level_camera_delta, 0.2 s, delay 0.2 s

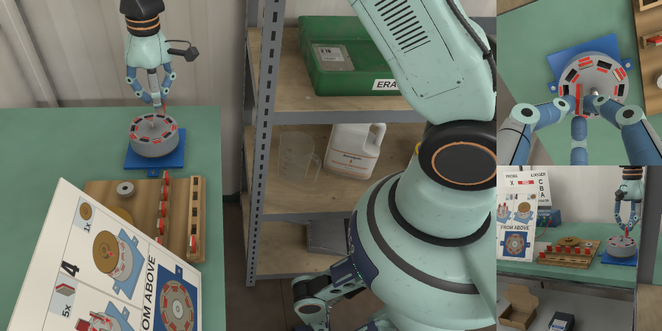R -179 462 637, 1 100 -3, -69 -2 -72, 11, tips 0 -11 147, 9 6 148, -17 9 146. Base. Camera 584, 3 72 69, 100 -4 0

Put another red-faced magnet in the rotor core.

R491520521501492501489t500507497i491489494m500500500 B500500500
